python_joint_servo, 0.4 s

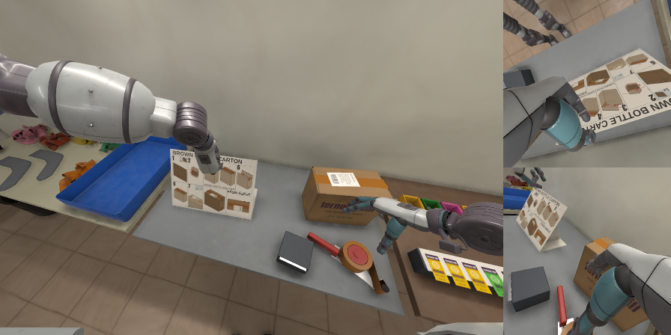R joints 47 105 -72 135 76 -15 19, 377 -374 996, -4 26 -97, 94 35 5, 119, tips 21 -14 152, 34 130 154, 9 130 155. L joints 123 46 -124 125 71 -55 -97, 626 141 1092, 85 -11 -52, 53 7 84, 8, tips 21 -38 153, 23 -78 155, 9 -55 93. Torso joints 552. Base. Head 0 46. Camera 131 0 1533, 70 0 -72, 0 -100 0
right.servo_j([0.821, 1.839, -1.255, 2.356, 1.329, -0.256, 0.328])
right.gripper.move(0.119)
right.move_thumb(0.021, -0.014, 0.152)
right.move_index(0.034, 0.130, 0.154)
right.move_middle(0.009, 0.130, 0.155)
left.servo_j([2.152, 0.796, -2.171, 2.186, 1.239, -0.967, -1.688])
left.gripper.move(0.008)
left.move_thumb(0.021, -0.038, 0.153)
left.move_index(0.023, -0.078, 0.155)
left.move_middle(0.009, -0.055, 0.093)
torso.move(0.552)
base.move(0.000, 0.000, 0.000)
head.move(0.001, 0.799)

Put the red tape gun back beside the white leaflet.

right.servo_j([0.777, 1.814, -1.346, 2.293, 1.217, -0.183, 0.341])
right.move_thumb(0.021, -0.013, 0.153)
right.move_middle(0.009, 0.131, 0.155)
left.servo_j([2.152, 0.796, -2.171, 2.186, 1.239, -0.968, -1.687])
head.move(0.004, 0.800)
